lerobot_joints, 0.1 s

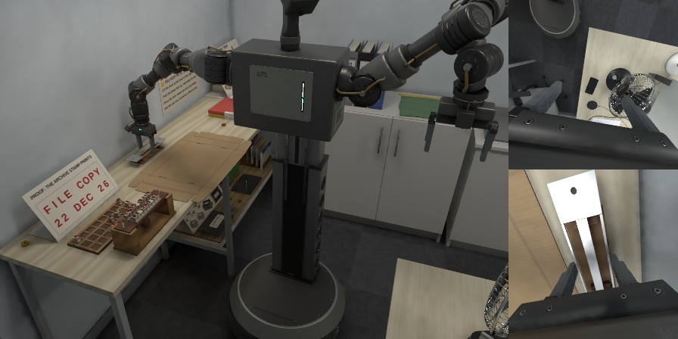R joints 99 125 -139 70 -49 8 -141, -58 -757 41, 0 0 -100, 3 -100 0, 59. L joints 0 133 7 110 -77 42 118, 354 524 502, 0 0 -100, 0 100 0, 110. Torso joints 821. Base. Camera 1315 448 976, -77 -36 -52, -41 91 -2
{"right_j1.pos": 98.7, "right_j2.pos": 124.8, "right_j3.pos": -138.8, "right_j4.pos": 70.1, "right_j5.pos": -48.8, "right_j6.pos": 8.4, "right_j7.pos": -140.9, "right_grip.pos": 54, "left_j1.pos": -0.5, "left_j2.pos": 132.7, "left_j3.pos": 6.7, "left_j4.pos": 110.4, "left_j5.pos": -77.3, "left_j6.pos": 41.5, "left_j7.pos": 118.1, "left_grip.pos": 100, "t1.pos": 821.1, "forward.pos": 0.0, "left.pos": 0.0, "turn_left.pos": 0.0}

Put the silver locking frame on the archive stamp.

{"right_j1.pos": 90.9, "right_j2.pos": 126.4, "right_j3.pos": -129.0, "right_j4.pos": 81.4, "right_j5.pos": -51.9, "right_j6.pos": 5.0, "right_j7.pos": -134.7, "right_grip.pos": 43, "left_j1.pos": -0.6, "left_j2.pos": 132.7, "left_j3.pos": 6.7, "left_j4.pos": 110.3, "left_j5.pos": -77.3, "left_j6.pos": 41.5, "left_j7.pos": 117.9, "left_grip.pos": 100, "t1.pos": 821.1, "forward.pos": 0.1, "left.pos": 0.0, "turn_left.pos": 0.0}
